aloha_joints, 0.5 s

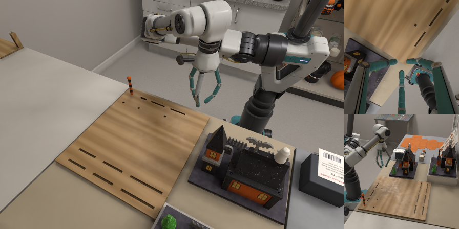R joints -25 100 72 117 -69 113 51, 397 -348 143, 3 0 -100, -98 20 -3, 29, tips 0 -21 199, 18 10 199, -18 11 199. Torso joints 168. Base. Camera 944 -337 651, -66 -14 -74, -22 98 1
[-0.441, 1.741, 1.263, 2.036, -1.199, 1.971, 0.892, 0.17, 0.000, -0.021, 0.199, 0.018, 0.010, 0.199, -0.018, 0.011, 0.199, 0.168, 0.000, 0.000, 0.000]

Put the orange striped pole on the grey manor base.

[-0.103, 1.686, 0.939, 2.007, -1.224, 2.020, 0.790, 0.17, 0.000, -0.021, 0.199, 0.018, 0.010, 0.199, -0.018, 0.011, 0.199, 0.169, 0.000, 0.000, 0.000]
